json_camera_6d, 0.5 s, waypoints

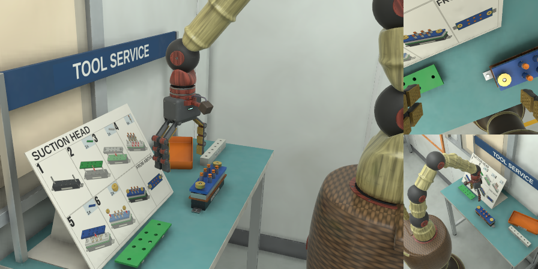R -51 72 1114, -2 94 34, 65 -24 72, 132. Base. Camera 605, 3 -94 -34
{"arm": {"position": [-0.051, 0.072, 1.114], "rotation": [-0.762, -0.232, 0.604, 0.647, -0.244, 0.722], "gripper": 0.132}, "base": [0.000, 0.000, 0.000]}

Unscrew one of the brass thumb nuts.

{"arm": {"position": [-0.004, 0.084, 1.172], "rotation": [0.187, -0.325, 0.927, 0.982, 0.078, -0.171], "gripper": 0.077}, "base": [0.000, 0.001, -0.001]}
